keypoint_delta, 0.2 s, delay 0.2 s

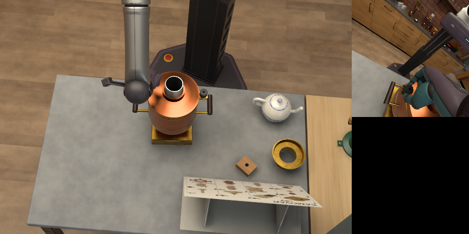R -61 1510 817, -1 100 0, 21 0 98, 11, tips 15 28 124, 15 63 125, 7 45 62, -11 42 56, -22 42 51. Base. Camera 2571, 3 90 43, 100 -3 0

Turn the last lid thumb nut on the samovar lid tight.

R499501500507499494492499506t500495500i500505500m500500501r500500500l501499500 B500500500
